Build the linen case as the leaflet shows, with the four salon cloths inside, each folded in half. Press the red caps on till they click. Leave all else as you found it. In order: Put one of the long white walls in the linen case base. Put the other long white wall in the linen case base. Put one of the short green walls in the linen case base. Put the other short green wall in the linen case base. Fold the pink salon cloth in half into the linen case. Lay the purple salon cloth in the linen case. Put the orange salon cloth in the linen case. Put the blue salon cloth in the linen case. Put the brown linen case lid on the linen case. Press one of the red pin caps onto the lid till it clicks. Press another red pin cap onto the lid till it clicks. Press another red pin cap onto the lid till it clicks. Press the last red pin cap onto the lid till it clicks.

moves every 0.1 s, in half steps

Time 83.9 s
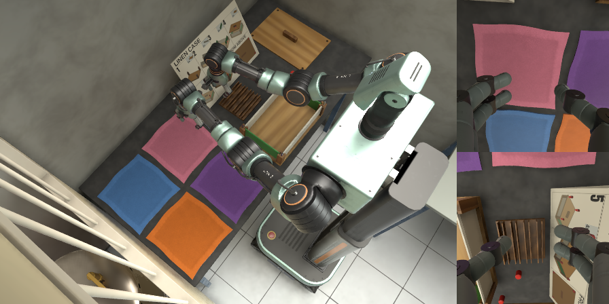C568 R482840458499600501421499561050t500466645i512533647m488533646e555779423 L455840422499600501579502439050t500534645i512467647m488467646e509780362

B501504500
L503496499 B504514500
B509530499
B513544498
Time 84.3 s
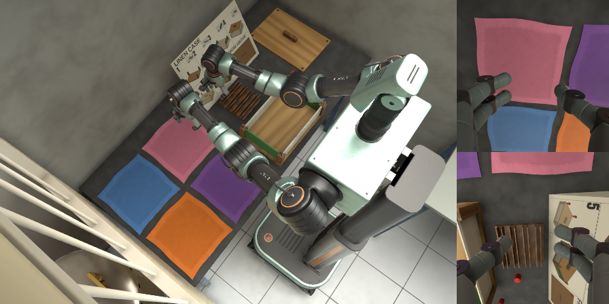C568 R478840455498600501421498561050t500466645i512533647m488533646e551779419 L451839419498600501579502439050t500534645i512467647m488467646e505780359

B516553498
B516556499
B516554499
B513544498
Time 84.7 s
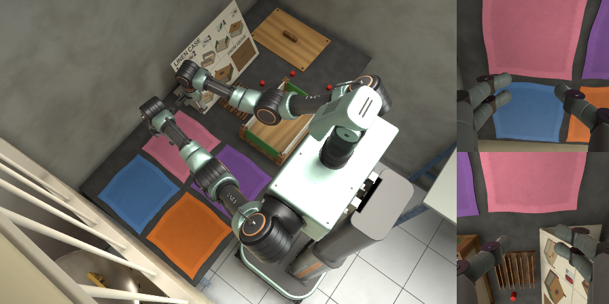C568 R456840439499600501421499561050t500466645i512533647m488533646e532779406 L429840404499600501579502439050t500534645i512467647m488467646e486780345

B509530499
R514496507 B504514499
hold
hold
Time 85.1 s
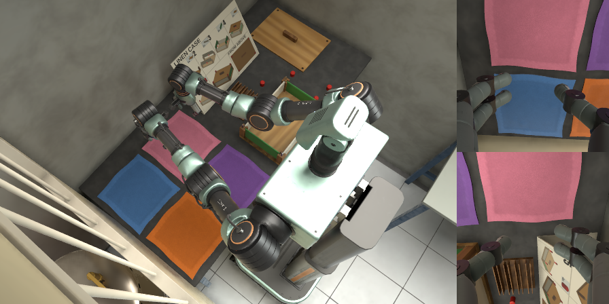C568 R453840437499600501421499562050t500466645i512533647m488533646e526780401 L426840402499600501579502439050t500534645i512467647m488467646e480780341

hold
hold
hold
hold
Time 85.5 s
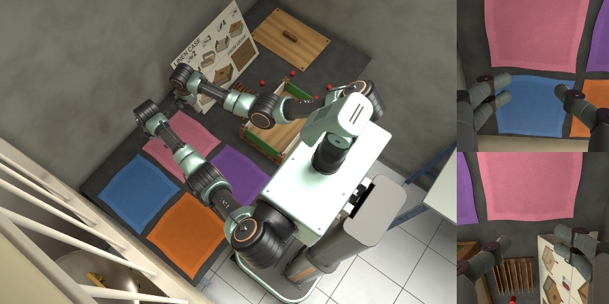C568 R453840437499600501421499562050t500466645i512533647m488533646e526779401 L426840402499600501579502439050t500534645i512467647m488467646e480780341

hold
hold
hold
hold
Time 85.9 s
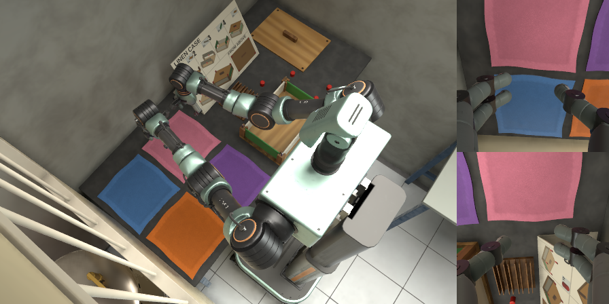C568 R453840437499600501421499562050t500466645i512533647m488533646e526779401 L426840402499600501579502439050t500534645i512467647m488467646e479780341

L502500496
R501506498e497502505 L500508496e495504502
R501520498e497516505 L502520496e495516502
R504534497e497532505 L503532499e495530502
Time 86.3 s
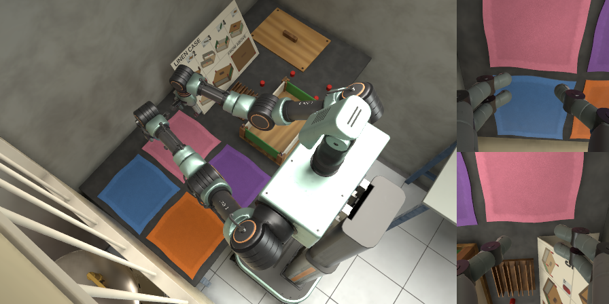C568 R453843437499600501421498562050t500466645i512533647m488533646e526781401 L426843401499600501579502439050t500534645i512467647m488467646e479782341

R503542499e497538505 L503542499e495538502
R503552499e497540505 L503550499e493540501
R503554499e497538505 L502554496e493538501
R504544497e497538505 L502544496e495538502
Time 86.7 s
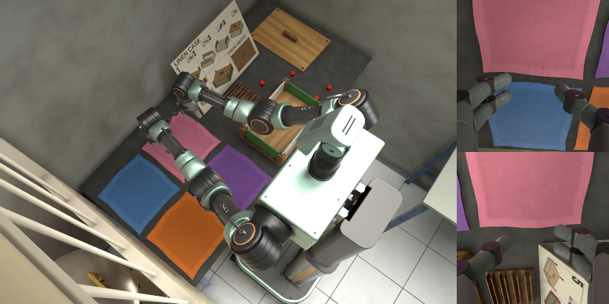C568 R453854437499600501421499562050t500466645i512533647m488533646e526790401 L426854402499600501579502439050t500534645i512467647m488467646e479791341

R504538497e498538504 L501538498e495538502
R504538497e498538504 L503538499e495538502
R504542497e497538505 L504542497e495538502
R503540499e497536505 L503540499e495536502
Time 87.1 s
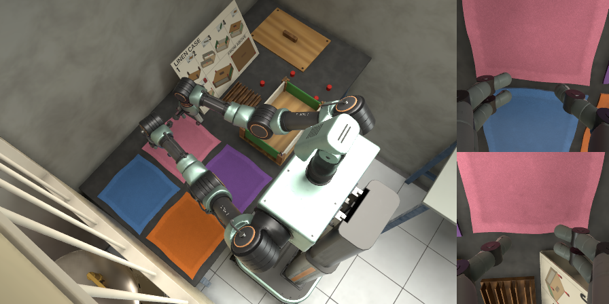C568 R453863437499600501421499562050t500466645i512533647m488533646e526799401 L426863402499600501579502439050t500534645i512467647m488467646e479800341

R503542499e497536505 L503542499e495538502
R503540499e497536505 L501538498e495538502
R501538498e495538504 L502538496e495540502
R501538498e495538504 L502540496e495540502
